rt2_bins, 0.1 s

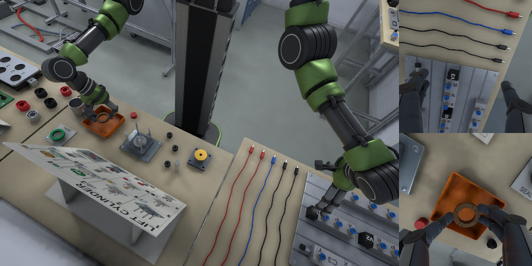R 435 -202 48, 1 -2 -100, 48 -87 3, 42, tips 0 -29 145, 12 29 146, -12 30 147. L 442 594 139, 0 0 -100, -100 0 0, 126, tips 0 75 145, 12 -74 147, -12 -74 147. Base. Camera 807 267 726, -56 -12 -82, -35 93 10

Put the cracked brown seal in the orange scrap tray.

0 128 128 123 128 128 128 201 128 128 128 128 128 128 128 128 128 128 128 128 128 128 128 0 128 128 128 128 128 128 128 128 128 128 128 128
